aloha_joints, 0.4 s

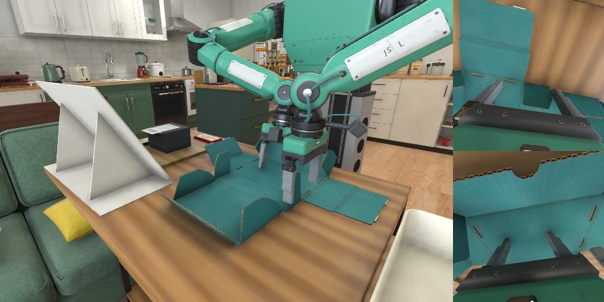R joints 75 3 -113 99 -126 72 -81, 461 96 17, 27 4 -96, -14 99 0, 79. L joints 88 43 -121 103 80 -60 -18, 536 237 43, 0 0 -100, 99 15 0, 110. Torso joints 703. Base. Camera 957 504 303, -58 -74 -35, -78 62 -2
[1.541, 0.749, -2.107, 1.803, 1.403, -1.041, -0.315, 1.00, 1.310, 0.055, -1.967, 1.719, -2.200, 1.253, -1.405, 0.72, 0.703, 0.000, 0.000, 0.000]

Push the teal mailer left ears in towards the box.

[1.605, 0.789, -2.122, 1.921, 1.431, -1.078, -0.266, 1.00, 1.299, 0.052, -1.978, 1.705, -2.202, 1.244, -1.415, 0.72, 0.701, 0.000, 0.000, 0.000]
